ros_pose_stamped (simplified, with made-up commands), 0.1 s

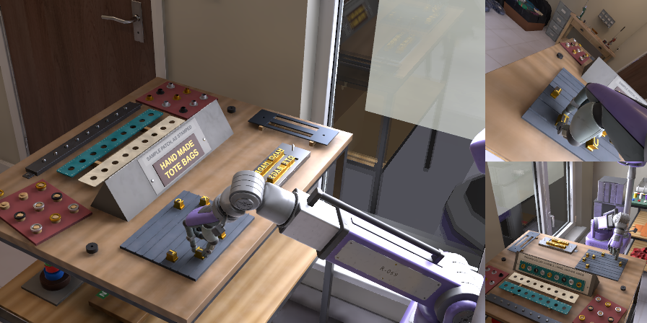R 568 276 30, 0 0 -100, 100 0 0, 0, tips 15 35 121, 16 63 122, 7 34 81, -8 30 74, -16 31 65. Base. Camera -86 1203 1021, 42 -72 -55, -86 -51 1
pose: {position: {x: 0.5675, y: 0.2763, z: 0.0299}, orientation: {x: -0.708, y: -0.706, z: -0.001, w: 0.002}}
gripper: {position: 0.0000}
thumb: {thumb_x: 0.0154, thumb_y: 0.0351, thumb_z: 0.1215}
index: {index_x: 0.0158, index_y: 0.0630, index_z: 0.1224}
middle: {middle_x: 0.0067, middle_y: 0.0337, middle_z: 0.0809}
ring: {ring_x: -0.0083, ring_y: 0.0298, ring_z: 0.0740}
little: {little_x: -0.0164, little_y: 0.0310, little_z: 0.0646}
base: {forward: 0.0000, left: 0.0000, turn_left: 0.000}

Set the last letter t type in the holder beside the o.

pose: {position: {x: 0.5679, y: 0.2754, z: 0.0401}, orientation: {x: -0.708, y: -0.706, z: -0.001, w: 0.002}}
thumb: {thumb_x: 0.0165, thumb_y: 0.0487, thumb_z: 0.1167}
index: {index_x: 0.0173, index_y: 0.0513, index_z: 0.1197}
middle: {middle_x: 0.0067, middle_y: 0.0327, middle_z: 0.0769}
ring: {ring_x: -0.0083, ring_y: 0.0288, ring_z: 0.0699}
little: {little_x: -0.0155, little_y: 0.0300, little_z: 0.0606}
base: {forward: 0.0001, left: 0.0000, turn_left: 0.000}
